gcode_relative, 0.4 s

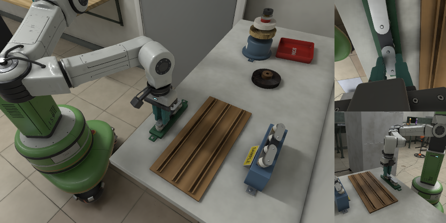R 652 -274 50, -1 -2 -100, 86 -50 0, 21. Base. Camera 728 -751 593, -8 68 -73, 100 7 -5

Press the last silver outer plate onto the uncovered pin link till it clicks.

G91 G1 X0.0 Y-0.1 Z-8.7 A0.0 B0.0 C0.0 S0.0
